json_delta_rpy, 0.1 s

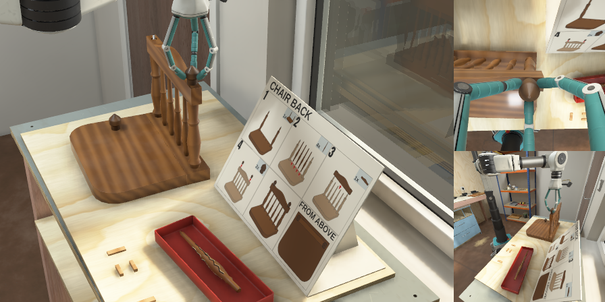R 411 -726 296, 0 1 -100, -98 -19 0, 26, tips 0 -19 198, 16 10 199, -18 10 199. Base. Camera -964 -1198 1018, 81 23 -54, 27 -96 0

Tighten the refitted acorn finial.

{"arm": {"rotation": {"roll": 0.1, "pitch": 0.0, "yaw": 1.5}, "grip": 0.07, "thumb": {"thumb_x": 0.0, "thumb_y": -6.2, "thumb_z": 1.6}, "index": {"index_x": 8.5, "index_y": 3.0, "index_z": 3.6}, "middle": {"middle_x": -9.0, "middle_y": 5.0, "middle_z": 4.0}}}
